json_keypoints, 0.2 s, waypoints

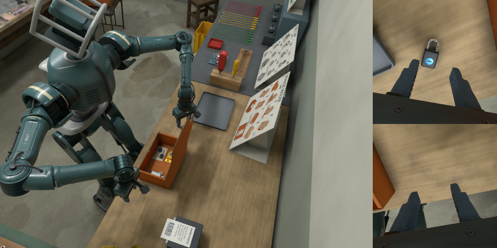R 442 -272 134, -1 1 -100, 15 -99 -1, 48. L 423 201 63, -1 0 -100, -48 -88 0, 48. Base. Camera 804 -584 1100, -27 58 -77, 88 47 5
{"right": {"points": [442.9, -273.2, 254.3, 436.4, -238.6, 134.7, 446.6, -305.6, 134.0]}, "left": {"points": [423.6, 200.9, 183.1, 406.6, 170.8, 63.2, 439.3, 230.8, 63.0]}, "base": [0.0, 0.0, 0.000]}

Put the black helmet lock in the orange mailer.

{"right": {"points": [442.0, -272.5, 254.9, 435.5, -237.9, 135.3, 445.7, -305.0, 134.5]}, "left": {"points": [425.2, 206.3, 137.1, 407.3, 176.8, 17.2, 441.9, 235.6, 17.1]}, "base": [0.2, -0.3, 0.000]}
